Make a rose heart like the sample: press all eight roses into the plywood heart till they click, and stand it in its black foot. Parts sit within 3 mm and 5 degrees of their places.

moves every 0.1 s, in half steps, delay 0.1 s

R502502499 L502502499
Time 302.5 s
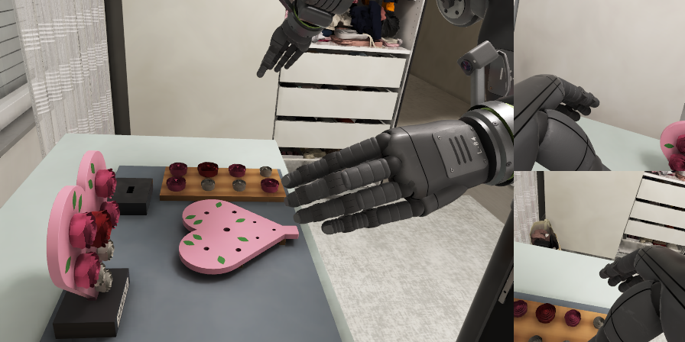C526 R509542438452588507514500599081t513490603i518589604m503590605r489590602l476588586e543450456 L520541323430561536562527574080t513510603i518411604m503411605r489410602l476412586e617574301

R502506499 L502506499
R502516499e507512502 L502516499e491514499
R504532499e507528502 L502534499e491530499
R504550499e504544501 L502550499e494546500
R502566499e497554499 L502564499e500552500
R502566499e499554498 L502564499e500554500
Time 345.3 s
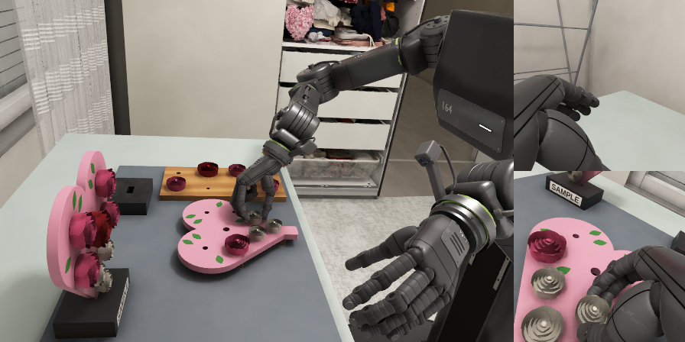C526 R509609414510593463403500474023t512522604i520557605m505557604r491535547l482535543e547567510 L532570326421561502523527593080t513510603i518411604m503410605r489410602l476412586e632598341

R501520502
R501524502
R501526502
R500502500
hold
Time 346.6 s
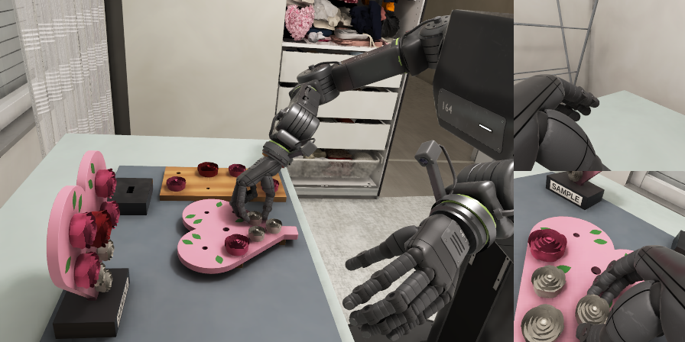C526 R509610415510593464403500474025t513521604i520558605m505558604r491536547l482535543e547567510 L532570326421561502523527593080t513510603i518411604m503410605r489410602l476412586e632598341

R503480501t500498500i500502500m500502500
R498462504t500498500i500502500m500502500
R475454524489500497500t500493500i500506500m500506500r500500501l500499501
R448462546481502495500t500490500i500509500m500510500l500500502
R423480567475502493500t500492500m500507501r500499505l500499503
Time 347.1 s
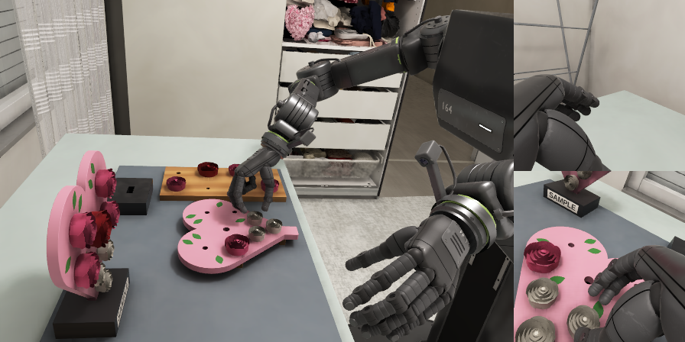C526 R506604417511591460403500474038t513514604i520564605m505564604r491535548l482535544e547565513 L532570325421561502523527593080t513510603i518411604m503410605r489410602l476412586e632598341

R408492581474500494500m500504501r500499504l501498504
R402502586476500495500l501498504e509468543
R399504586482502497500r500500502
R399506586490502499500r500500502l500500502
R400506583498502501500
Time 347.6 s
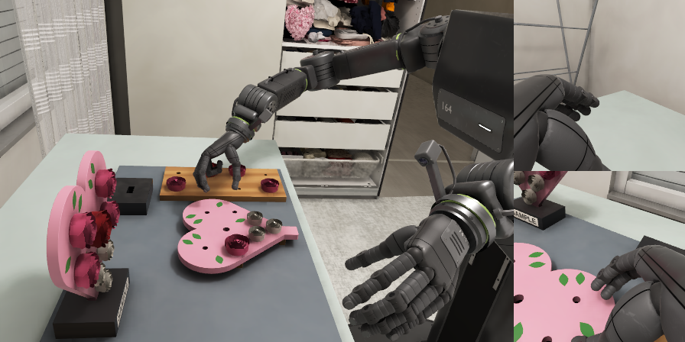C526 R486603433515584447403501474046t513510604i520568605m505568605r491534553l482533548e549559521 L532570326421561502523527593080t513510603i518411604m503410605r489410602l476412586e632598341

R403508581505502504500r500500502l500500501
R408510576509502504500l500500501
R421516566512500505500
R437520555511500503500r500500501
R460518535508500502500
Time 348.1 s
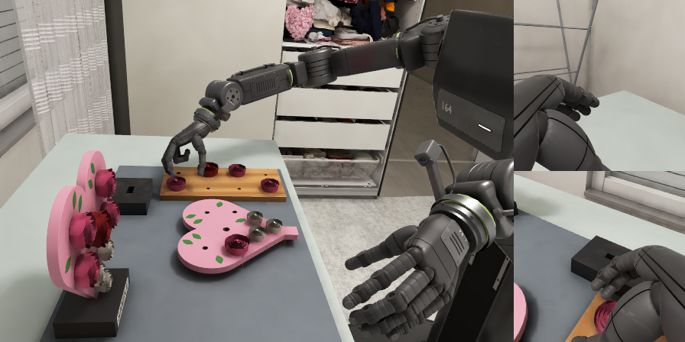C526 R468605448513586451403500475046t513509604i520568605m505568605r492534555l482533550e546558517 L532570326421561502523527593080t513510603i518411604m503410605r489410602l476412586e632598341

R480512518
hold
hold
hold
R498512501501500502500
R495522499
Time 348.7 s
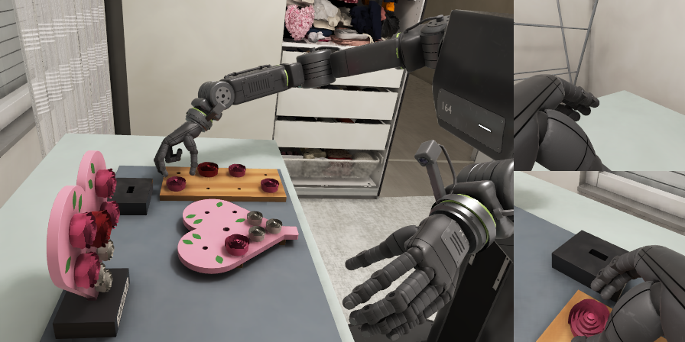C526 R466607450513587453403500475046t513509604i520568605m505568605r492534555l482533550e546558516 L532570326421561502523527593080t513510603i518411604m503410605r489410602l476412586e632598341

R496532498
R497536499
R500528500
hold
hold
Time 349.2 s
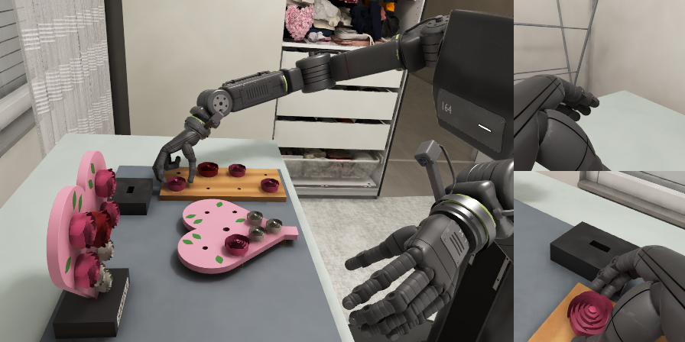C526 R465612450512588453403500475046t513509604i520568605m505568605r492534555l482533550e546561513 L532570326421561502523527593080t513510603i518411604m503410605r489410602l476412586e632598341

hold
R503502501
hold
Rt500506500i500495500m500494500
Rt500511500m500490500
Rt500505500i500495500m500495500
Rt500501500i500500501m500501500
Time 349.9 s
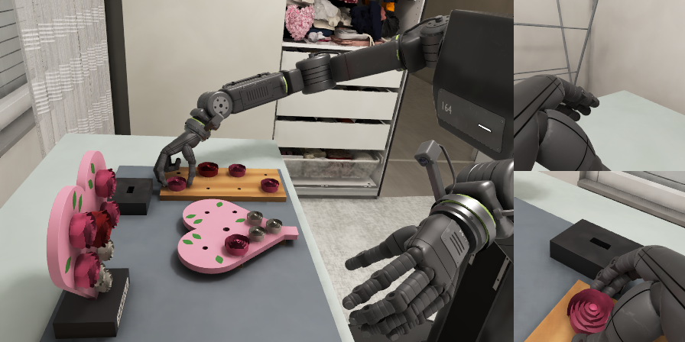C526 R465613450512588453403500475038t513515604i520565605m505564606r492534555l482533550e546561513 L532570326421561502523527593080t513510603i518411604m503410605r489410602l476412586e632598341

Rt501509499i499495500m500495498r500500499
Rt502521495i499489498m500489496r500500497l501500498
Rt503529491i498484496m499484494
Rm499485495
R502486499t502529491i498485497m499484496r500500498l501500498
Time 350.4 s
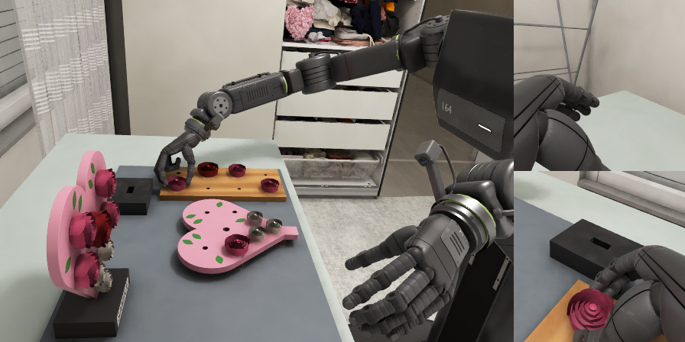C526 R465613450512588453403500475035t513516604i520564605m505563604r492534553l482533548e546561513 L532570326421561502523527593080t513510603i518411604m503410605r489410602l476412586e632598341

R502460499498500501500t501521495i499489498m500489498r500500498
R515436489495500499500t501520495r500500498l500500498e499466526
R538422474489498497500r500500498l500500498e503460537
R567432452487498498500r500500498e511468542
R591456434489498497500t501524493i499488497m500487496r500500498l500501498
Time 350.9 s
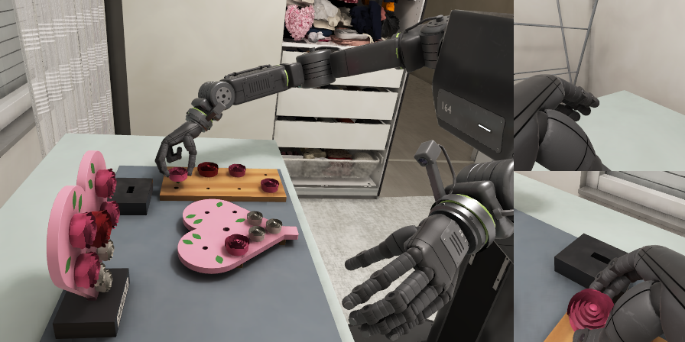C526 R468603448513586451403500475035t513516604i520564605m505563605r492533550l482533546e546556519 L532570326421561502523527593080t513510603i518411604m503410605r489410602l476412586e632598341

R606480420t501526492i498486497m500486495r500501498
R611494413499500498500t502529491i498485497m500485495
R613502412505500501500l500501499
R611508413511500503500r500501499
R594520427514498504500
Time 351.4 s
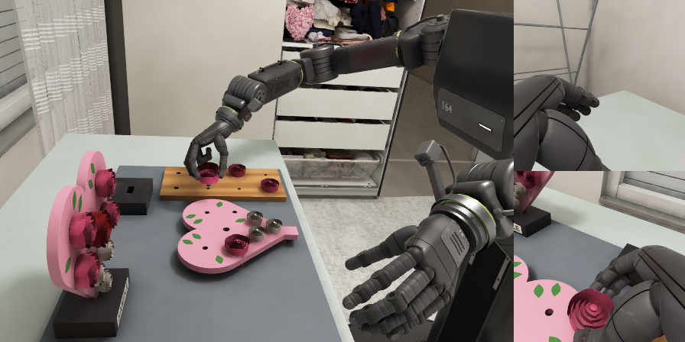C526 R489599431513586450403500474034t513516604i520563605m505563605r492534548l482534544e548558521 L532570326421561502523527593080t513510603i518411604m503410605r489410602l476412586e632598341

R565538449511498503500
R535542473508500502500
R516532488t501526492i499487497m500487496r500501499l500501499
R507516496503500501500t501521495i499489498m500489497
hold
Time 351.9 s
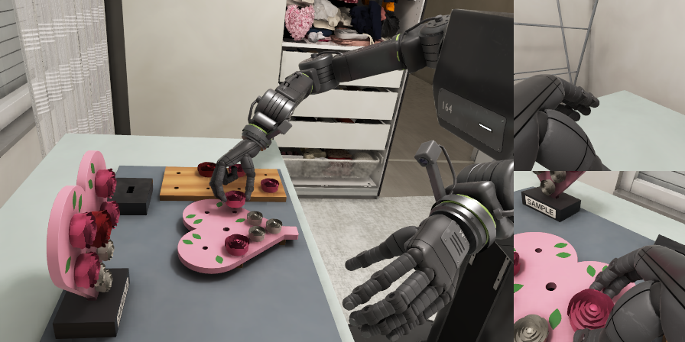C526 R499605423512589456403500474035t512516604i520563605m505563605r492535547l482535543e548562517 L532570326421561502523527593080t513510603i518411604m503410605r489410602l476412586e632598341

R503502501
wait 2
R498502501
R498504501
R498508501
R500512500
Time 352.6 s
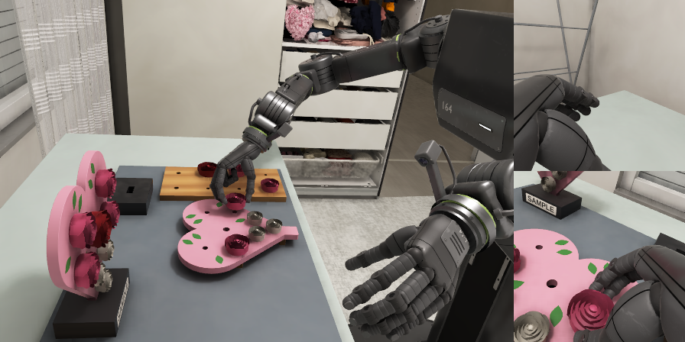C526 R499606423512589456403500474035t512515604i520563605m505563605r492536547l482536542e548562517 L532570326421561502523527593080t513510603i518411604m503410605r489410602l476412586e632598341

R500516500
R500516500
R501516502
R501516502
R501516502
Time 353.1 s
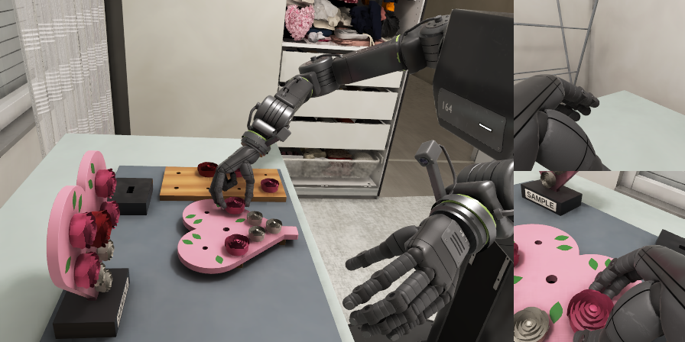C526 R499609423512589456403500474035t512515605i520563605m505562605r492536547l482536542e549564517 L532570326421561502523527593080t513510603i518411604m503410605r489410602l476412586e632598341

R503516501
R503520501t501523494
R500522500t501526492i498488497m500488496
R501526502t501529491i498486497m500487496
R501530502t501530490
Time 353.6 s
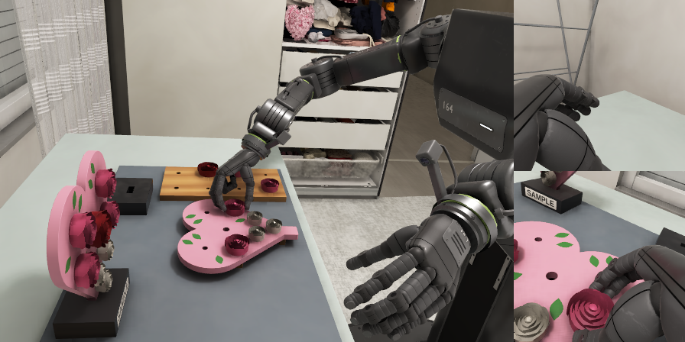C526 R499610423511589456403499474035t513515604i520563605m505562604r492536547l482536542e549564516 L532570326421561502523527593080t513510603i518411604m503410605r489410602l476412586e632598341

R501502502t502530491m499486496
hold
R500502500
hold
hold
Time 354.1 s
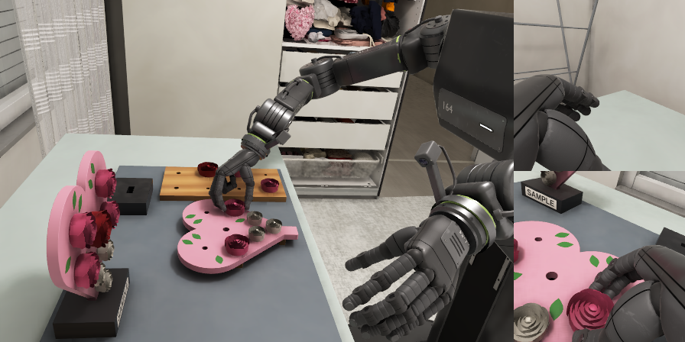C526 R499609423512589456404500474034t513515604i520563605m505562605r492536547l482536542e549564516 L532571326421561502523527593080t513510603i518411604m503410605r489410602l476412586e632598341

hold
R503504501t501516497i499493499m500493498
R503502501t500499500i501500500m500499500
Ri500501500m500501500
R503498501t500498500i500501500m500501500
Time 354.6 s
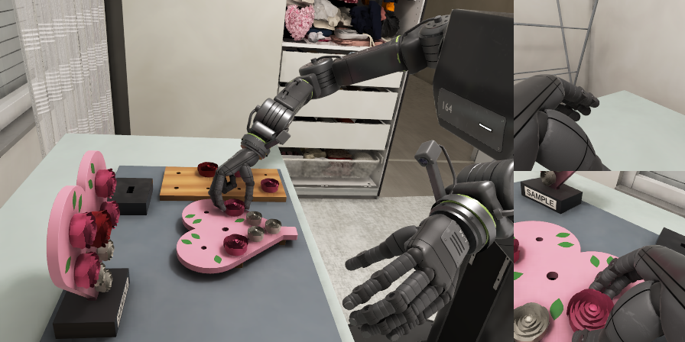C526 R498609423512589456403500474037t513513604i521564605m504563605r492536547l482536542e549564516 L532570326421561502523527593080t513510603i518411604m503410605r489410602l476412586e632598341

R504478502t500499500i500502500m500502500
R502460511497498499500t500498500i500503500m500502500
R502456543492488498500t500495500i500505500m500506500r500500502l500499503
R500468581486478496500t500496500i499503500m501505500r500499503l500499502
R499484614485472495500t500498500m501503500r500498506l501498505
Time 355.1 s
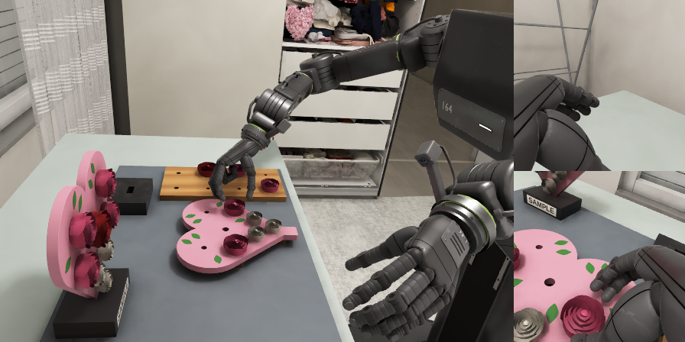C526 R499603428515588454405500469047t513509604i520569605m504568605r492535548l481535544e550560522 L532570326421561502523527593080t513510603i518411604m503410605r489410602l476412586e632598341

R499496630485468495500l501497503
R498502637492468498500l501499504
R496504638501468502500t499501500r500500502l500500503
R497506635508468507500r500500502
R502510628515468510500
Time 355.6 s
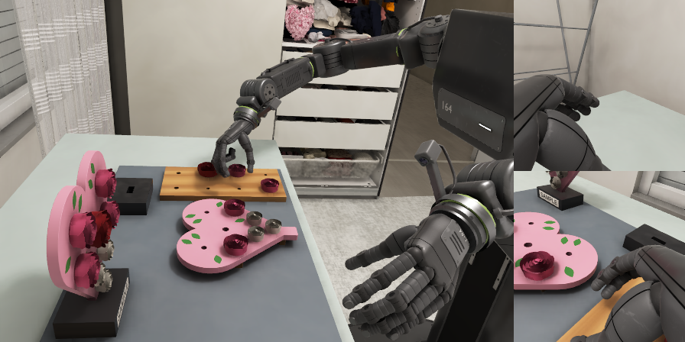C526 R498603455526586456414500449047t513510604i520569605m505569605r492534554l482533549e560553538 L532570326421561502523527593080t513510603i518411604m503410605r489410602l476412586e632598341

R504518611516470512500r500500502
R502522589515476510500
R502518556511484507500
hold
hold
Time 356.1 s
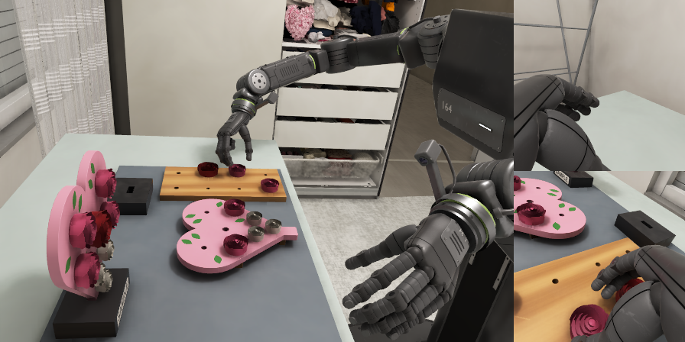C526 R499606473527591468423500436047t512510604i520569605m505569605r492534556l482533550e565552542 L532570326421561502523527593080t513510603i518411604m503410605r489410602l476412586e632598341

hold
hold
R499512498e494494497
R497524495
R497534495
R498536497
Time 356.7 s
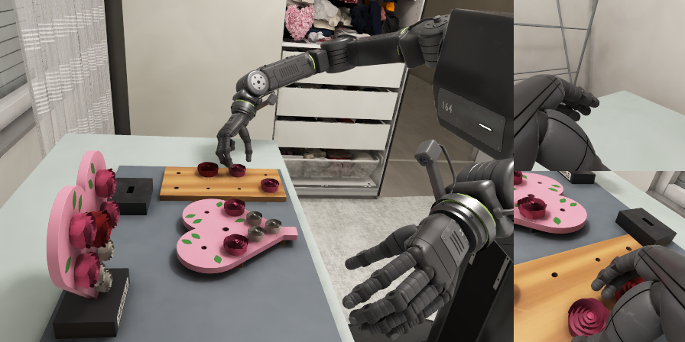C526 R498609473527591468423500436047t512510604i520569605m505569605r492534556l482533550e564553541 L532570326421561502523527593080t513510603i518411604m503410605r489410602l476412586e632598341

R500528500
hold
hold
hold
hold
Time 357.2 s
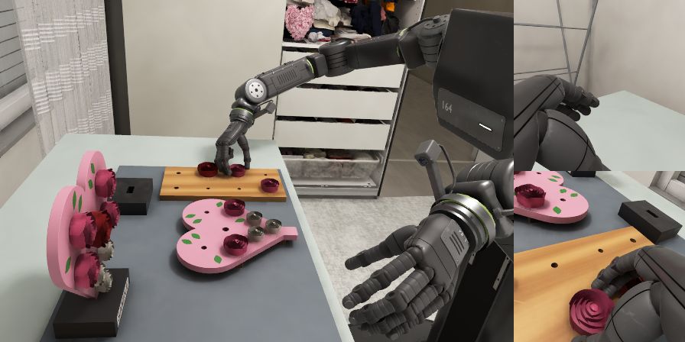C526 R498613472527591468423500436046t512510604i520569605m505569605r492534556l482533550e564554540 L532570326421561502523527593080t513510603i518411604m503410605r489410602l476412586e632598341

Rt500506500i500495500m500495500
Rt500511500i500489500m500489500
Rt501507500i500497500m500497500r500500499
Rt500499500r499500500
Rt501511498i499495499m500496499r500500499
Rt502522495i499488498m500489497r500500498l500500498
